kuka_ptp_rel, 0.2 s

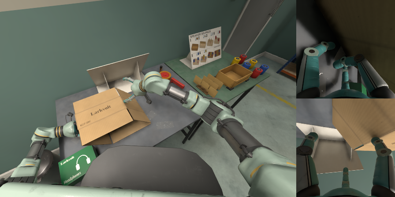R joints 58 9 -68 90 62 -73 -15, 582 129 177, 45 53 -72, -40 84 37, 142, tips 0 -82 146, 60 46 148, -70 41 147. L joints 2 37 9 63 -97 102 -127, 414 356 38, 42 -87 -25, 25 -15 96, 52, tips 0 -24 114, 34 -19 147, -33 -21 146. Torso joints 417. Base. Head 3 50. Camera 102 7 687, 64 3 -77, 5 -100 0

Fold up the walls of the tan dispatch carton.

L: PTP_REL {A1 0.47, A2 0.44, A3 -0.37, A4 -1.40, A5 0.73, A6 1.53, A7 2.39}
L: GRIP(52.6)
L: SET_thumb({thumb_x 0.0, thumb_y 0.5, thumb_z 1.5})
L: SET_index({index_x -0.7, index_y -0.9, index_z 0.0})
L: SET_middle({middle_x -0.4, middle_y 0.8, middle_z 1.1})
